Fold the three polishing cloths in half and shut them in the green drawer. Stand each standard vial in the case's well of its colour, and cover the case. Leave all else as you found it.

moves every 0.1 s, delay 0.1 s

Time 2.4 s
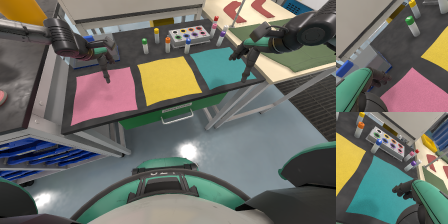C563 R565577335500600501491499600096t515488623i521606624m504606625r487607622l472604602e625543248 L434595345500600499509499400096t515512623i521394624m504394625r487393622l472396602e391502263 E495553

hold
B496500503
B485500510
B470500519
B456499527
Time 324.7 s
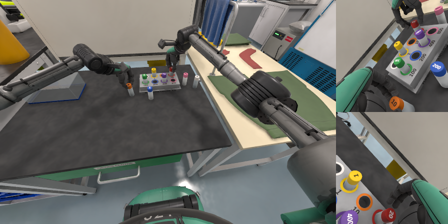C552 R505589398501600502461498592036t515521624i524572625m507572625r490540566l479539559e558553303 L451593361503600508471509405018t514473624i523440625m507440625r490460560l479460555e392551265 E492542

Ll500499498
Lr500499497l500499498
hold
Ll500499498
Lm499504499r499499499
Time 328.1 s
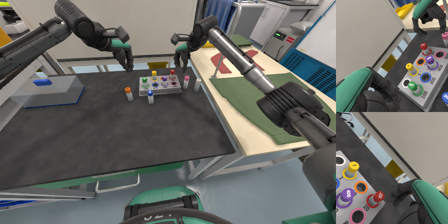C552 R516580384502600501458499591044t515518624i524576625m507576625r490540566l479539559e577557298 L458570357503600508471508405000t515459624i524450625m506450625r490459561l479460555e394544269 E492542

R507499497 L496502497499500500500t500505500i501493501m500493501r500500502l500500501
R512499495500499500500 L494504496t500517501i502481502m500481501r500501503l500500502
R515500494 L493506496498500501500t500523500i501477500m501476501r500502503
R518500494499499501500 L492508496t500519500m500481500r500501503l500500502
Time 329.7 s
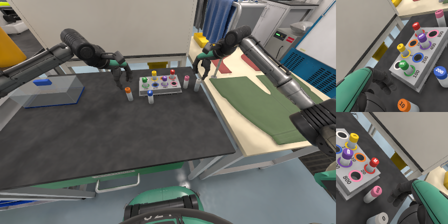C552 R541585375500600500453500588044t515518624i524576625m507576625r490540566l479539559e597561286 L451586353500600500471500404044t515483624i524424626m506424625r490460566l478461559e390549264 E492542

hold
L500500499
hold
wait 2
L500502500t500498500i500502499
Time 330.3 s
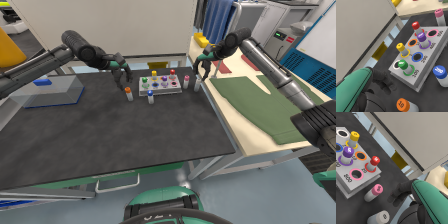C552 R541585375500600500453500588044t515518624i524576625m507576625r490540566l479539559e597561286 L451586353500600500471500404044t515483624i524424626m506424625r490460566l478461559e390549264 E492542

L500505500t500494499i500504499m500503499r500500499l501500499
L500508500t500498500i500503500m500502500r499500500l501500500
L500510500t500497500
L501511500t501492499i499504500m500504500r500500498l500499499
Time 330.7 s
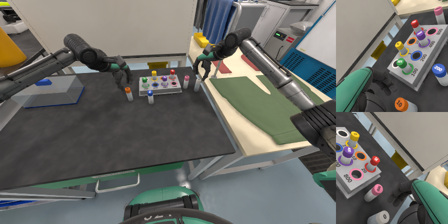C552 R541585375500600500453500588044t515518624i524576625m507576625r490540566l479539559e597561286 L451590353500600500471500404037t515479624i524427626m506426625r490460566l479461559e391551264 E492542

L501510500t500501500i499500500m500501500r500500501l500500501
L500509500499500500500t500502500i500499500r500500501l500500501
L500506500
L500503500
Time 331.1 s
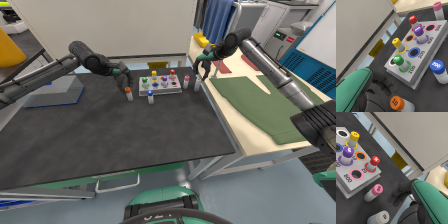C552 R541585375500600500453500588044t515518624i524576625m507576625r490540566l479539559e597561286 L451593353500600499471499404037t515479624i524427626m506427625r490460566l479461560e391552264 E492542

hold
hold
Lt500498500i500503500m500502500
Lt500496500i500505500m500504500
Li500506500m500504500
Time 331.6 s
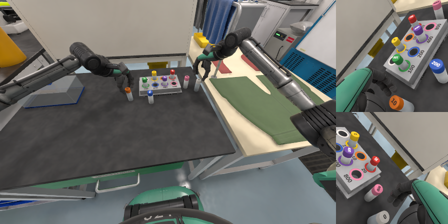C552 R541585375500600500453500588044t515518624i524576625m507576625r490540566l479539559e597561286 L451593353500600499471499404033t515477624i524429626m506429625r490460566l479461560e391552264 E492542

Lt500496500i500506500m500504500
Lt500497500i500506500m500504500
Lt500497501i500506500m500504501
Lt500497500i500506499m500504500
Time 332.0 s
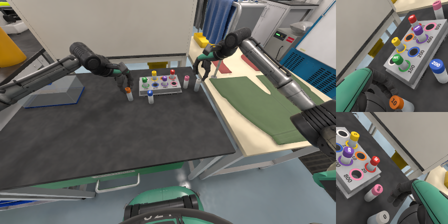C552 R541585375500600500453500588044t515518624i524576625m507576625r490540566l479539559e597561286 L451593353500600499471499404023t515473625i524437626m506434625r490460566l479461560e391552264 E492542

Lt500496500i500506500m500505500
Lt500499500i500501500m500506500
hold
Lt500498500i499502499m500501500
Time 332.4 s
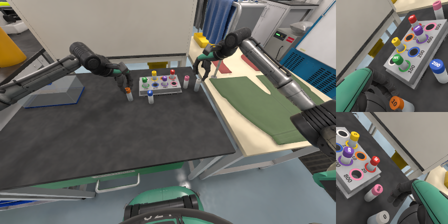C552 R541585375500600500453500588044t515518624i524576625m507576625r490540566l479539559e597561286 L451593353500600499471499404020t515473625i524438626m506439626r490460566l479461560e391552264 E492542

Lt501491498i499506499m500502499r500500499l500500499
Lt501486497i499508498m500504498r500500497l501500497
hold
Lt501486496i499509497m499506497r500500497l501499497
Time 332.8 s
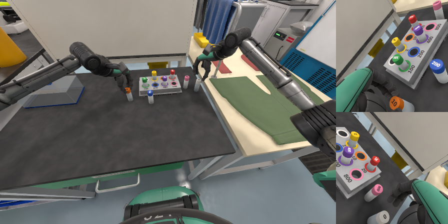C552 R541585375500600500453500588044t515518624i524576625m507576625r490540566l479539559e597561286 L451593353500600499471499404018t515472625i524439626m507439626r490460564l479461558e391552264 E492542

Lr500500497l501499497
hold
Lr500500497l500500498
Lt502485496r500500497l500500498
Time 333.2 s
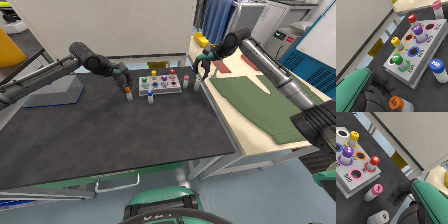C552 R541585375500600500453500588044t515518624i524576625m507576625r490540566l479539559e597561286 L451593353500600499471499404017t514472624i525440626m506439625r490460560l479460554e391552264 E492542

Ll500500498
Li498509497r500499497l500499498
Lm500506498l500499498
Lt502484496
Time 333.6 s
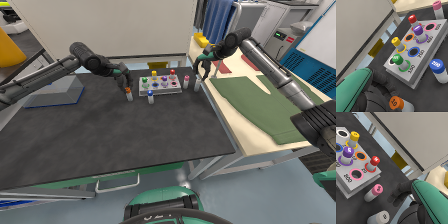C552 R541585375500600500453500588044t515518624i524576625m507576625r490540566l479539559e597561286 L451593353500600499471499404017t514471625i525440626m506439625r490459557l478459551e391552264 E492542

Lr500499499l500499499
Li498510497
Lt502483495m500507497r500499499
L500498499i497510497r500499499
L500496499
L500492500r499499499
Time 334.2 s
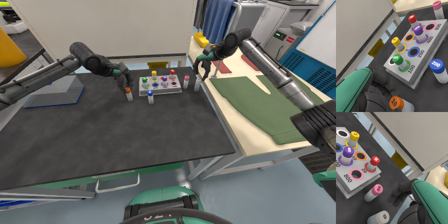C552 R541585375500600500453500588044t515518624i524576625m507576625r490540566l479539559e597561286 L451593353500600499470499404017t514471625i524440626m506439625r490458556l478458551e391552264 E492542

L500489500e499493501
L501487500
L501485500
L501479500
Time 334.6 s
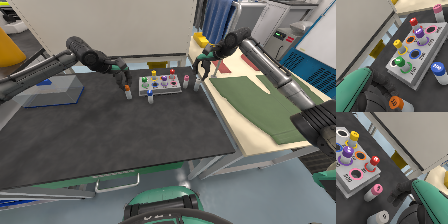C552 R541585375500600500453500588044t515518624i524576625m507576625r490540566l479539559e597561286 L452588353500600499471499404017t514471625i524440626m506439625r489457556l478458551e391549264 E492542

L502473501
L505468503500499500500
L508467507
L515471511
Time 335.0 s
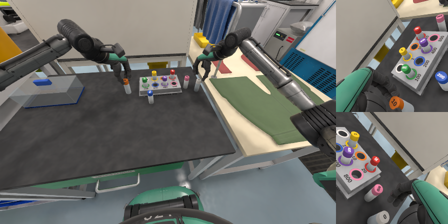C552 R541585375500600500453500588044t515518624i524576625m507576625r490540566l479539559e597561286 L453577354500600500471500404017t514471625i524440626m506439625r489457556l478458551e393545268 E492542

L520479516500499500500
L525486520
L526492522501499500500e526491521
L528496522501499500500
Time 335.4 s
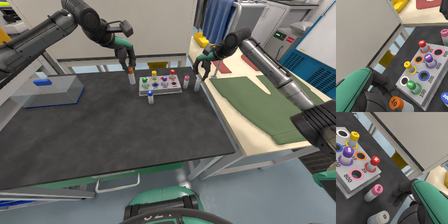C552 R541585375500600500453500588044t515518624i524576625m507576625r490540566l479539559e597561286 L461569361500600499472499404017t514471625i524440626m506439625r489457556l478458551e403542276 E492542

L528497523
L528498523501499500500
L528499523501499500500
L528500522501499500500
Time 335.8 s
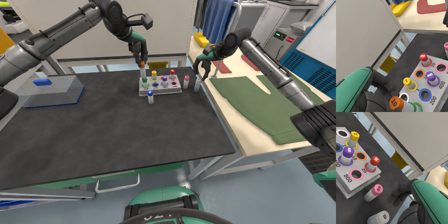C552 R541585375500600500453500588044t515518624i524576625m507576625r490540566l479539559e597561286 L473568371500600500474500404017t514471625i524440626m506439625r489457556l478458551e416539284 E492542

L528501522
L528501523501499500500
L528502523
L527506521501499499500
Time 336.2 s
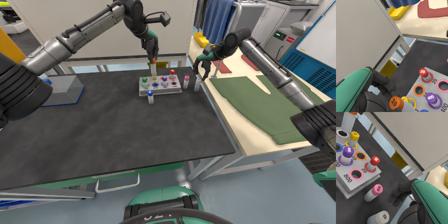C552 R541585375500600500453500588044t515518624i524576625m507576625r490540566l479539559e597561286 L485569381500600500475500403017t514471625i524440626m506439625r489457556l478458551e433537289 E492542

L524511519e541492504
L516518514501499500500e529495500
L508522508e515501500
L502522503e503505500
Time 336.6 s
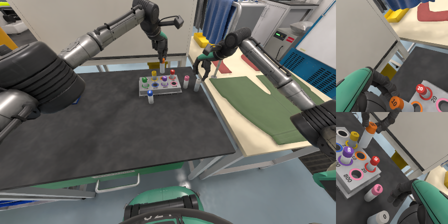C552 R541585375500600500453500588044t515518624i524576625m507576625r490540566l479539559e597561286 L493576388500600501476501403017t514471625i524440626m506439625r489457556l478458551e446535290 E492542

L501517501e499505500
L500508500e498502500
hold
hold
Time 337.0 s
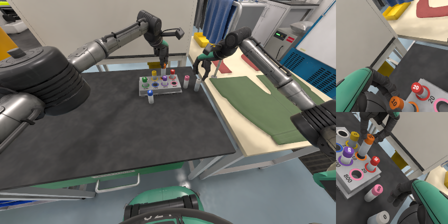C552 R541585375500600500453500588044t515518624i524576625m507576625r490540566l479539559e597561286 L493580388501600501476501403017t514471625i524440626m506439625r489457556l478458551e446536290 E492542

hold
hold
L499501500500500499500
L499503500500500498500
L499505500501500498500
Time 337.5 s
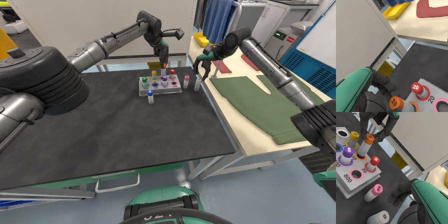C552 R541585375500600500453500588044t515518624i524576625m507576625r490540566l479539559e597561286 L493581388502600501476501403017t514471625i524440626m506439625r489457556l478458551e445537290 E492542

L499505500
L499505499
L500505499
L500505500
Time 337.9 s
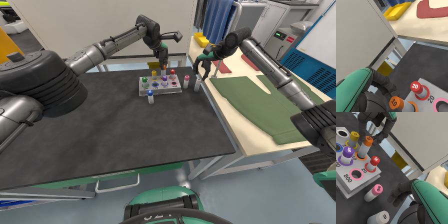C552 R541585375500600500453500588044t515518624i524576625m507576625r490540566l479539559e597561286 L493583388503600502476503403017t514471625i524440626m506439625r489457556l478458551e444538290 E492542

L500505500
L500505500
L500505499
L500505499
